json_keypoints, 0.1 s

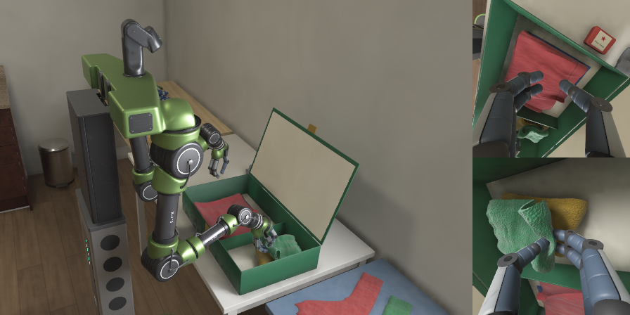R 480 -161 83, 29 -1 -96, -95 7 -29, 2, tips 0 -10 144, 12 10 146, -12 8 145. L 463 256 212, 0 1 -100, 93 38 0, 25, tips 0 21 145, 12 -21 146, -12 -21 146. Base. Camera -289 -1232 1185, 43 77 -47, 88 -47 5
{"right": {"points": [444.8, -159.6, 197.9, 490.5, -161.6, 86.4, 469.4, -160.0, 79.9], "thumb": [0.0, -10.4, 143.9], "index": [11.5, 9.6, 145.7], "middle": [-11.5, 8.3, 144.8]}, "left": {"points": [462.8, 255.1, 331.8, 483.6, 264.6, 211.9, 442.2, 247.7, 211.7], "thumb": [0.0, 21.2, 145.2], "index": [11.5, -20.6, 146.3], "middle": [-11.5, -20.6, 146.4]}, "base": [0.0, 0.0, 0.000]}

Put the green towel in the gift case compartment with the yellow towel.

{"right": {"points": [431.1, -158.9, 183.1, 479.7, -160.9, 72.9, 460.9, -159.6, 66.4], "thumb": [0.0, 16.8, 128.1], "index": [11.5, -12.0, 134.7], "middle": [-11.5, -11.6, 134.8]}, "left": {"points": [462.8, 255.3, 331.7, 483.6, 264.9, 211.8, 442.4, 248.0, 211.6], "thumb": [0.0, 21.3, 145.2], "index": [11.5, -20.4, 146.3], "middle": [-11.5, -21.0, 147.1]}, "base": [0.0, 0.1, 0.000]}
